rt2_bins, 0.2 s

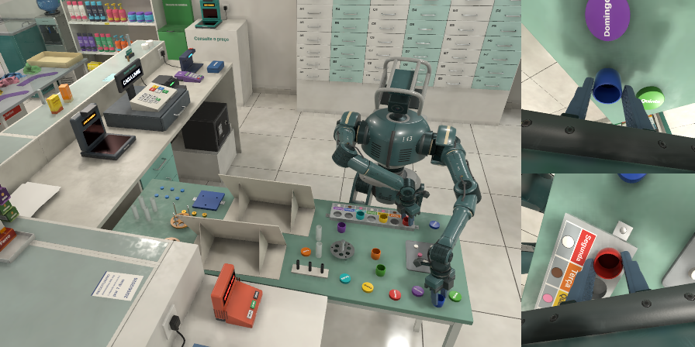R 272 133 39, -14 12 -98, 67 74 0, 37. L 651 302 33, 9 17 -98, -85 53 1, 41. Base. Camera 1739 147 1335, -72 -36 -60, -41 91 -6

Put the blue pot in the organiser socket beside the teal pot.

0 128 128 128 128 128 128 183 128 128 128 128 128 128 185 128 128 128
